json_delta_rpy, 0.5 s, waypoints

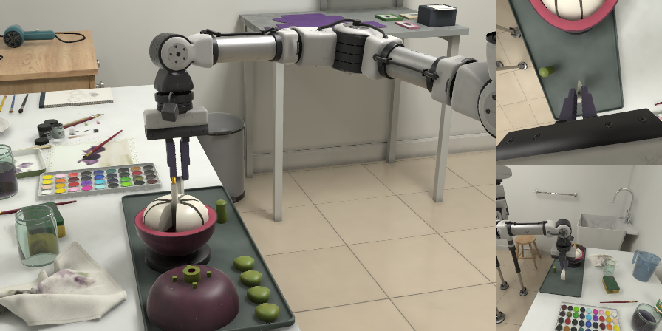R 799 -145 88, -2 10 -99, 98 21 0, 10. Camera 694 1032 568, -2 -93 -37, -100 2 -1

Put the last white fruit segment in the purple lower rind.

{"arm": {"position": {"x": 2.8, "y": 26.2, "z": 100.8}, "rotation": {"roll": 0.0, "pitch": -0.2, "yaw": -41.3}, "grip": 0.07}}
